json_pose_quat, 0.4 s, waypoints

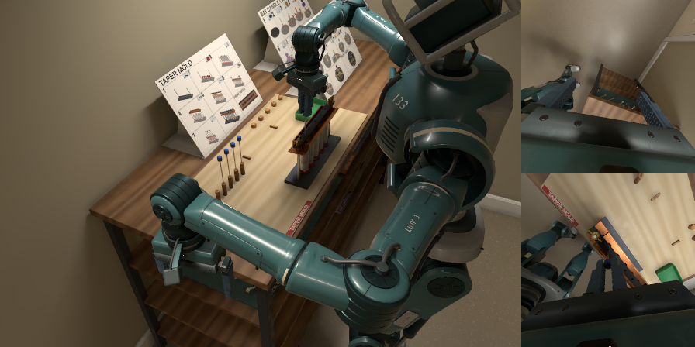R 350 -159 1107, 1 0 -100, 77 -64 1, 12. L 451 449 1108, 0 0 -100, 100 -8 0, 110. Base. Camera 202 853 1742, 21 -73 -65, -97 -23 -5
{"right": {"position": [0.350, -0.159, 1.107], "rotation": [0.004, 0.906, 0.423, 0.005], "gripper": 0.012}, "left": {"position": [0.451, 0.449, 1.108], "rotation": [0.000, -0.734, -0.680, 0.000], "gripper": 0.110}, "base": [0.000, 0.000, 0.000]}

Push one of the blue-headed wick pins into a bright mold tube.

{"right": {"position": [0.350, -0.159, 1.053], "rotation": [0.003, 0.914, 0.406, 0.005], "gripper": 0.000}}
